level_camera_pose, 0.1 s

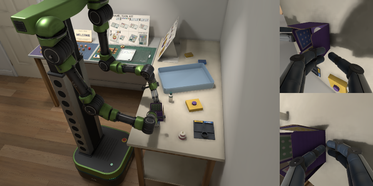R 48 1172 1013, 27 84 48, 5 48 -88, 4, tips 0 -11 146, 12 10 146, -12 10 146. L 60 1123 1156, 21 79 -57, 18 55 82, 6, tips 0 13 146, 12 -11 147, -12 -11 147. Base. Camera 1999, -4 67 74, 100 6 0
R512793503527584548505548412004t500500500i500500500m500500500 L515781539521579443518555582006t500500500i500500500m500500500 B500500500

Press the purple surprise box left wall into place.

Rt500500499i500501500 L514781530523578442518555581006i500500501
